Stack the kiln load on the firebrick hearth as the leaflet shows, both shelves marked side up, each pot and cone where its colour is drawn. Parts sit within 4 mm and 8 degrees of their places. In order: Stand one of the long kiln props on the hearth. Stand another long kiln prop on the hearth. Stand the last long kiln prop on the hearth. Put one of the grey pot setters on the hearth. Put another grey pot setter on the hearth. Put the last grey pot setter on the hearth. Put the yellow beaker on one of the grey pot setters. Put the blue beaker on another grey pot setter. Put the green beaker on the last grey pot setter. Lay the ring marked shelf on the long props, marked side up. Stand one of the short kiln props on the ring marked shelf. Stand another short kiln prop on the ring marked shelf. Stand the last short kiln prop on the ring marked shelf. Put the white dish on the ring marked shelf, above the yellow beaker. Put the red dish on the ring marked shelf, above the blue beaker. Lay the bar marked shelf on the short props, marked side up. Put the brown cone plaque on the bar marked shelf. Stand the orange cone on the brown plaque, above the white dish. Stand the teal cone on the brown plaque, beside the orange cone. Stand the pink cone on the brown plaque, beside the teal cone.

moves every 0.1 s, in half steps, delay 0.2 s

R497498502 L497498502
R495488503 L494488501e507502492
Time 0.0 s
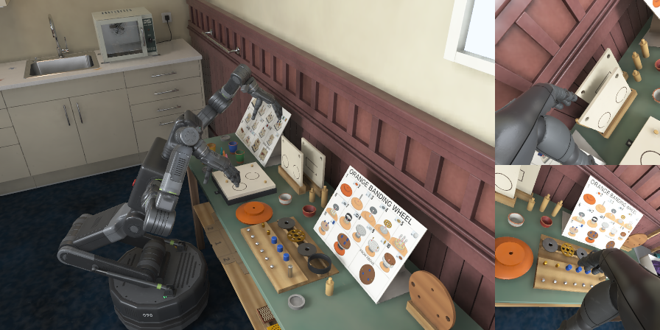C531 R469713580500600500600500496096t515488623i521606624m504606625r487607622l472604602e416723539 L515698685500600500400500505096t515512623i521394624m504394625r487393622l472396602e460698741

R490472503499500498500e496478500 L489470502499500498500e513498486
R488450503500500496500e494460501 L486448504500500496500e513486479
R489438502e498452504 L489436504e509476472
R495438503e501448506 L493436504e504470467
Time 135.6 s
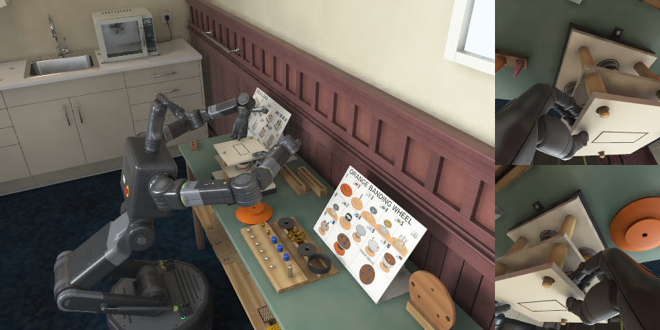C531 R500732654426509567499599485009t514531624i525554625m506556625r490543556l478542551e492709560 L482732695476511404510402486009t515468623i524445625m504441623r490457556l478458551e422727751

Rt500498501i499508501r500498507l500499503 Lt500502501m502496502r500501505l501502506
Rt500501501r500499504l501499505 Lm502499501l500501504
Ri499501500 Lr500500502l500500503
Rt500502500i499501500r500500502 Lr500500502l500500502
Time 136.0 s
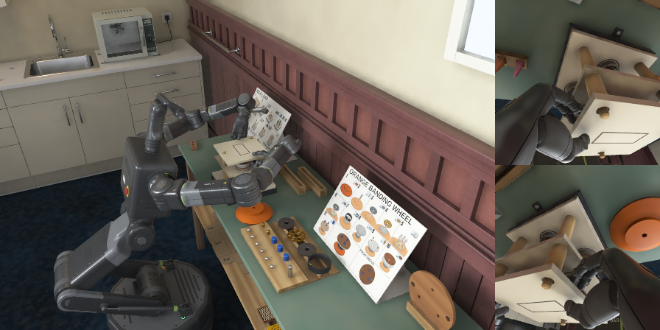C531 R500732654426509566499599484023t515526624i525564625m506564625r490541560l478541554e492709560 L482732695476511404510402486021t515472624i524436626m505435625r490459561l478460554e422727751

Rr500500502l501499503 Lr500500502
Rr500500502l500500501 Lr500500502
Rr500500502l500500501 Lr500500502l501500501
hold
Lr500501501
Lr500501501l500501501
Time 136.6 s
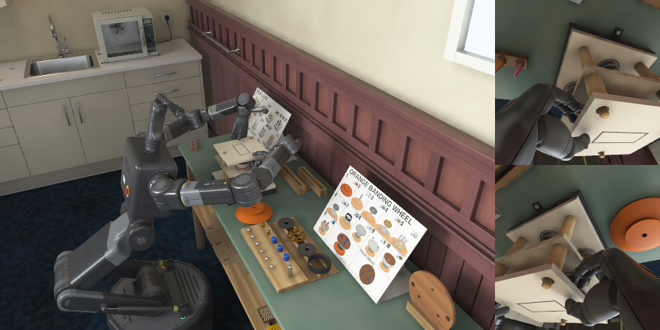C531 R500732654426509566499599484021t515528624i524565625m506565625r490541566l478539559e492709560 L482732695476511404510402486021t515471624i524435626m506435625r490459565l479460559e422727751

R499500498
hold
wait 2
R511494480502502499500 L499498522
R526492457 L497500546
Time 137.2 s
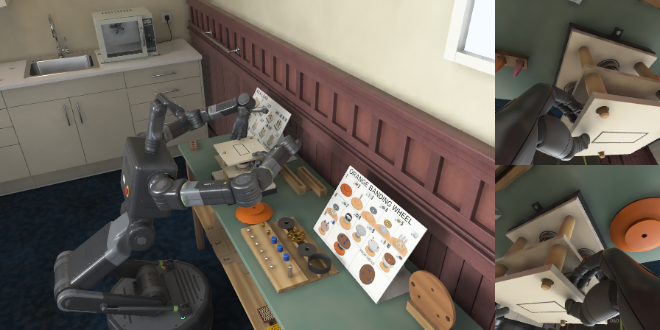C531 R501733654426509566499599484021t515528624i524565625m506565625r490541566l478539559e492710560 L482732695476511404510402486021t515471624i524435626m506435625r490460566l478461560e422727751

R541488427 L488502567e482490513
R544484409t500497500i500503500m500504500 L475506572504504495500t500503500i500497500m500497500e468480521
R540480402t500491500i500509500m500509500 L456512579513512486500t500508500i500492500m500492500e453472530
R529480407t500486500i500514500m500514500 L441518581520522475500t500512500i500488500m500488501e440464535
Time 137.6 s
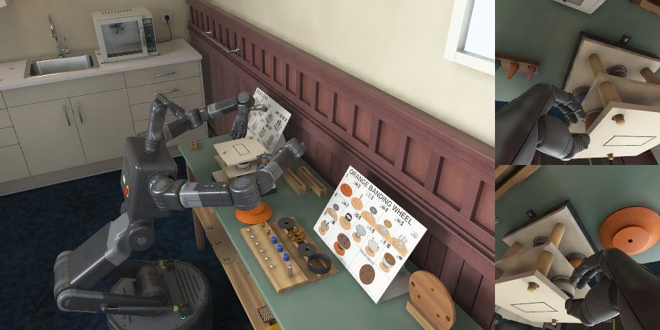C531 R507731644427509567499599485021t515528624i524565625m506565625r490541566l478539559e491710556 L481732705476512404510402486021t515472624i524435626m506435625r490460566l478461560e421726752

R512488433t500488500i500512500m500512500 L433522580527530466500e428454535
R500500456 L430522575533534462500m500495500e421460532
L430522571535534461500e422480529
R498502492 L429524569534536459500e417496528
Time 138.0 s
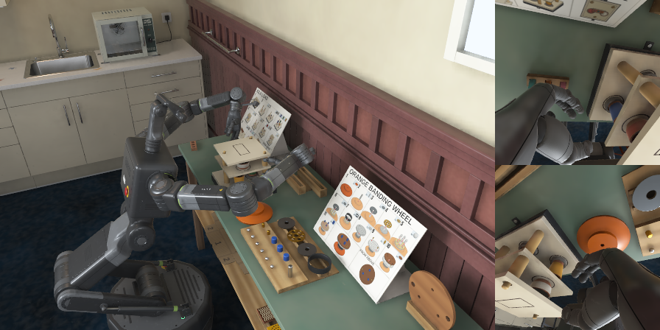C531 R512729628427509567499599485049t515515624i524579625m506579625r490541566l478539559e488711548 L470737721466530411489405472044t515483624i524423626m506423626r490460566l478461560e409719759

L429526569534536459500
R498498501 L428524567534536459500
L425526567534536459500
L424526565534536459500
